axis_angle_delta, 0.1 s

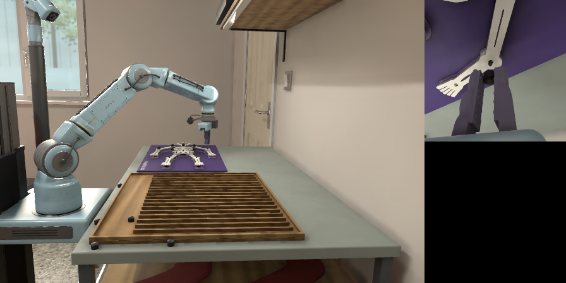R 585 329 921, 0 0 -100, 34 94 0, 13. Base. Camera 495 -1087 1173, 8 98 -18, 100 -7 2

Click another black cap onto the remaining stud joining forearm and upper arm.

position: 0.0 0.0 -0.2; rotation: -0.23 0.21 0.95 0.1; gripper: 0.0
